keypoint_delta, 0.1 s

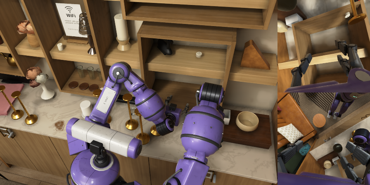R 189 872 589, 0 100 0, -49 0 87, 128. L 134 1084 960, 37 33 87, -92 0 39, 86. Camera 2422, -6 71 70, 100 8 0

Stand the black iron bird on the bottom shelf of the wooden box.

R499499500501501500501501500 L479470538509498498498498499
